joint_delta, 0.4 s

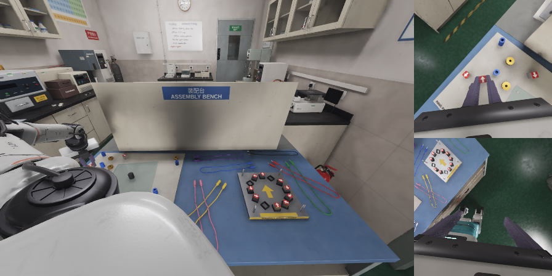R joints 150 32 -101 85 -39 115 -120, 335 -163 525, 0 0 -100, 0 -100 0, 128. L joints 79 122 -117 57 -79 46 40, -53 875 65, -9 36 -93, 97 23 -1, 19. Torso joints 404. Base. Head 54 32. Camera 123 73 575, 50 68 -53, 81 -59 0

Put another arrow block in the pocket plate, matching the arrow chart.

R500500500499500500500500 L384589626752414499596481 B500500500
